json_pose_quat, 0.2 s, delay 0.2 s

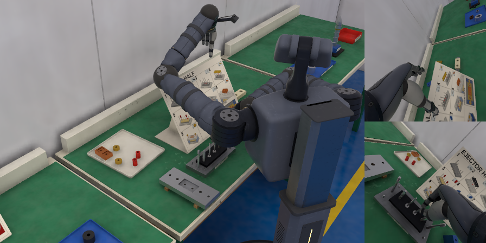R 309 163 92, 6 8 -99, 66 74 10, 0, tips 15 38 125, 16 54 126, 7 44 66, -10 41 59, -22 40 53. L 609 80 352, 0 0 -100, -95 32 0, 96, tips 15 12 123, 21 -106 124, 4 -106 125, -13 -107 122, -28 -104 102. Base. Camera -942 709 1115, 78 -25 -57, -31 -95 0
{"right": {"position": [0.309, 0.163, 0.092], "rotation": [0.016, 0.355, 0.933, 0.048], "gripper": 0.000, "thumb": [0.015, 0.038, 0.125], "index": [0.016, 0.054, 0.126], "middle": [0.007, 0.044, 0.066], "ring": [-0.010, 0.041, 0.059], "little": [-0.022, 0.040, 0.053]}, "left": {"position": [0.609, 0.080, 0.352], "rotation": [0.002, -0.583, 0.813, 0.000], "gripper": 0.096, "thumb": [0.015, 0.012, 0.123], "index": [0.021, -0.106, 0.124], "middle": [0.004, -0.106, 0.125], "ring": [-0.013, -0.107, 0.122], "little": [-0.028, -0.104, 0.102]}, "base": [0.000, 0.000, 0.000]}

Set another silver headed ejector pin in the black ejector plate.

{"right": {"position": [0.309, 0.163, 0.088], "rotation": [0.016, 0.355, 0.933, 0.047], "thumb": [0.017, 0.045, 0.123], "index": [0.017, 0.047, 0.124]}, "left": {"position": [0.609, 0.079, 0.352]}}
